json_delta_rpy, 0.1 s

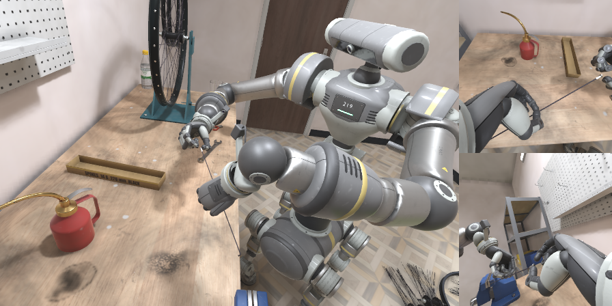R 603 -171 1086, 35 89 -30, 86 -18 48, 5, tips 14 27 90, 15 52 92, 6 37 62, -8 34 54, -18 33 49. L 644 -54 1045, -59 -32 -74, -79 42 45, 0, tips 14 -33 91, 16 -43 92, 6 -37 57, -8 -34 51, -18 -34 47. Camera 938 215 1413, -64 -55 -54, -71 69 13

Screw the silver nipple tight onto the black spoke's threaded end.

{"right": {"rotation": {"roll": -1.1, "pitch": -1.7, "yaw": 0.5}, "little": {"little_x": -0.1, "little_y": 0.0, "little_z": 1.0}}}
